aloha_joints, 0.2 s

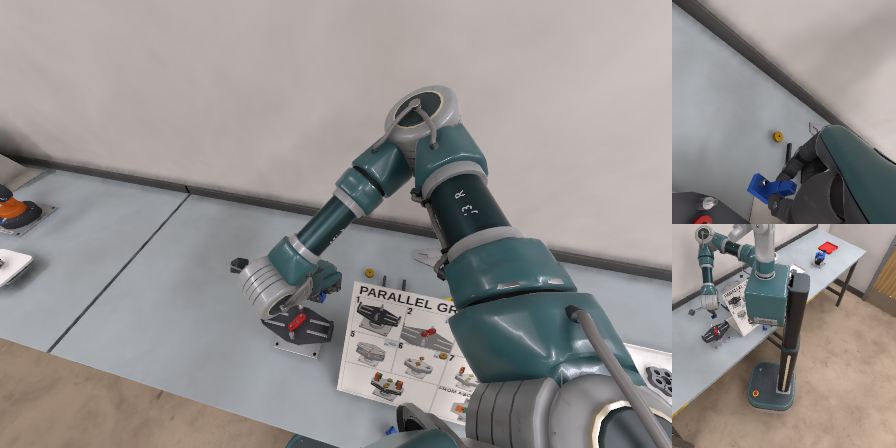R joints 97 20 -124 125 -110 98 -25, 377 -90 967, -14 -10 -98, 63 -78 -1, 1, tips 15 36 124, 16 60 125, 7 45 63, -10 42 56, -22 42 51. Torso joints 798. Base. Camera 126 -31 1515, 60 -23 -76, -36 -93 0
[1.689, 0.351, -2.167, 2.181, -1.916, 1.706, -0.433, 0.01, 0.015, 0.036, 0.124, 0.016, 0.060, 0.125, 0.007, 0.045, 0.063, -0.010, 0.042, 0.056, -0.022, 0.042, 0.051, 0.798, 0.000, 0.000, 0.000]

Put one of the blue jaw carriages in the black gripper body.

[1.691, 0.283, -2.194, 2.348, -2.018, 1.727, -0.423, 0.00, 0.017, 0.052, 0.119, 0.018, 0.045, 0.119, 0.007, 0.045, 0.063, -0.010, 0.042, 0.057, -0.022, 0.042, 0.050, 0.798, 0.000, 0.000, 0.000]
